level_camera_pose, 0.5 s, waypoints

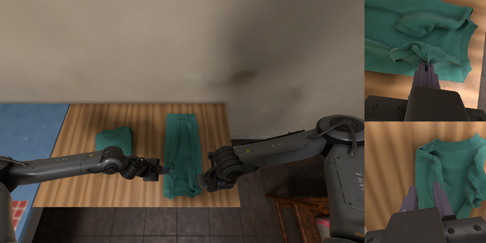R 94 705 21, -16 99 0, -97 -16 -16, 30. L -83 738 60, 53 85 0, 0 -1 -100, 3. Base. Head 0 66. Camera 816, 0 91 41, 100 0 0
R524676255484599500403484484030 L479685265553585500500499400003 B500500500 E500500

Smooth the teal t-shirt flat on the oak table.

R510683262486599499409487462040 L479685265553585500500499400002
